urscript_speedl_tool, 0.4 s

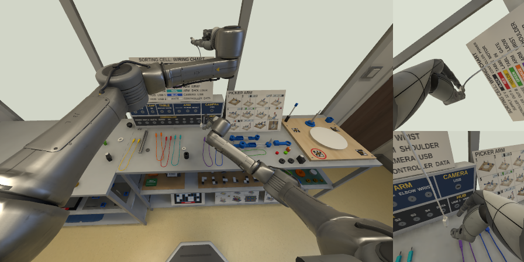R 63 572 639, -53 77 36, 57 0 82, 21, tips 14 24 134, 16 77 136, 7 47 80, -11 44 72. L -1 119 684, -82 9 56, -56 0 -83, 3, tips 16 -38 135, 17 -64 136, 7 -49 68, -11 -46 60. Base. Camera 1499, 0 70 72, 100 0 0

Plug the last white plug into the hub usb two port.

speedl(in_tool([-0.006, -0.001, 0.000, 0.00, 0.00, 0.00]), a=5) # right
rq_move(202) # right
set_thumb([0.000, 0.000, 0.000]) # right
set_index([0.000, 0.000, 0.000]) # right
set_middle([0.000, 0.000, 0.000]) # right
set_ring([0.000, 0.000, 0.000]) # right
speedl(in_tool([0.000, 0.000, 0.000, 0.00, 0.00, 0.00]), a=5) # left
rq_move(255) # left
set_thumb([0.000, 0.000, 0.000]) # left
set_index([0.000, 0.000, 0.000]) # left
set_middle([0.000, 0.000, 0.000]) # left
set_ring([0.000, 0.000, 0.000]) # left
set_base([0.000, 0.000, 0.000])
